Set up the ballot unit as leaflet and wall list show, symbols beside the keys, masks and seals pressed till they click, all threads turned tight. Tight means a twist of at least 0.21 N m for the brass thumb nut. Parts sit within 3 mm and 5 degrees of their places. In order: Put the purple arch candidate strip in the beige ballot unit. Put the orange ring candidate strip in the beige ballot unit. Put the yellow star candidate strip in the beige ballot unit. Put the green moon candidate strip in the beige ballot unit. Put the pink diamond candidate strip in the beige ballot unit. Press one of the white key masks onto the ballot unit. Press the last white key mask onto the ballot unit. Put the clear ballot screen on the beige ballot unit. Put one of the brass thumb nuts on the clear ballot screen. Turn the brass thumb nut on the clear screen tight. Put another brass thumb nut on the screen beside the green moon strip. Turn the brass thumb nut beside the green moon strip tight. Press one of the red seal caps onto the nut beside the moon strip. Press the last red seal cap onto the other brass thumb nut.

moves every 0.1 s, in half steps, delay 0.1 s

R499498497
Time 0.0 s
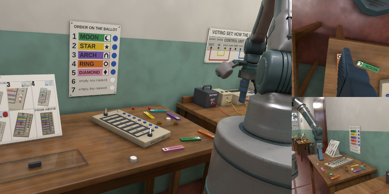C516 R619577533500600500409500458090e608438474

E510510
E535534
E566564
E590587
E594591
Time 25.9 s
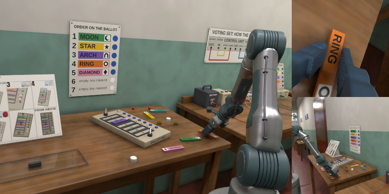C516 R595632567477581554572477565021e603507470

R499476496
R499466496
R500462497
R499468498
R499480498
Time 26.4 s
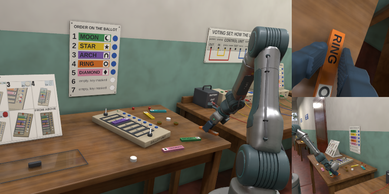C516 R595626566477581554572477565021e603505466

hold
hold
hold
R498484497503498500500
R489470496504496499500
R454456493508486494500
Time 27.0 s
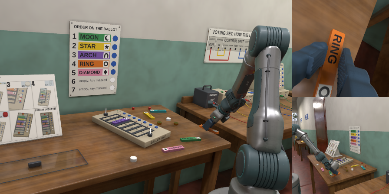C516 R595623567476580555572476566021e602503463

R411452490510476487500
R379456488512462482500
R362464485512454481500
R357474485511446486500
R353480483507444491500
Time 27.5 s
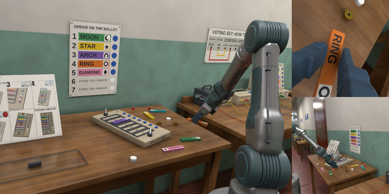C516 R569614564471579555547462580021e593501457

R354484483503440495500
R352484482500438498500
R353486479498436500500
R353488479496436502500
R354492477493434503500
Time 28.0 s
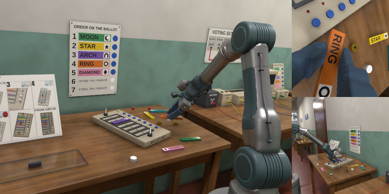C516 R532610560451580535499459591021e584504463

R354494478491432503500
R358496477487428505500
R364500477485428506500
R373508478485432504500
R384516479487442505500
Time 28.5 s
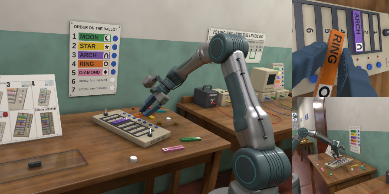C516 R496610554441581494447467578021e568520482

R413530484490460504500
R446540490495478504500
R478536495
R494524499
R502510499
